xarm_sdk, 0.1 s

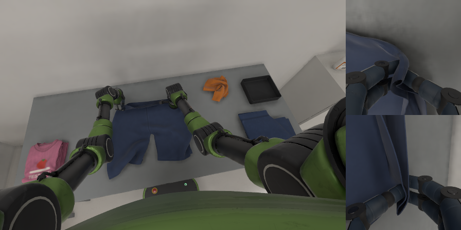R 655 -105 46, 64 0 -77, 77 0 64, 0, tips 0 -4 141, 12 8 145, -12 7 144. L 656 215 47, -6 0 -100, 94 -34 -5, 0, tips 0 4 141, 12 -8 145, -12 -8 144. Base. Camera 97 -11 962, 43 -8 -90, -18 -98 0
right.set_servo_cartesian([655.3, -105.1, 46.4, 140.5, 0.0, 90.2])
right.set_gripper_position(0)
right.move_thumb(0.0, -4.1, 141.0)
right.move_index(11.5, 7.9, 144.8)
right.move_middle(-11.5, 6.7, 144.4)
left.set_servo_cartesian([656.3, 215.4, 47.1, -177.1, 1.2, 70.1])
left.set_gripper_position(0)
left.move_thumb(0.0, 3.8, 140.7)
left.move_index(11.5, -7.7, 144.5)
left.move_middle(-11.5, -7.9, 144.4)
base.move(0.0, 0.0, 0.0)

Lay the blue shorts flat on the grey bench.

right.set_servo_cartesian([657.8, -105.2, 42.2, 141.0, 0.0, 90.3])
right.move_thumb(0.0, 13.3, 131.0)
right.move_index(11.5, -8.9, 136.6)
right.move_middle(-11.5, -9.2, 136.3)
left.set_servo_cartesian([659.0, 216.1, 42.5, -177.2, 1.1, 70.1])
left.move_thumb(0.0, -13.1, 130.7)
left.move_index(11.5, 7.9, 137.1)
left.move_middle(-11.5, 8.8, 136.4)
base.move(0.2, 0.0, 0.0)
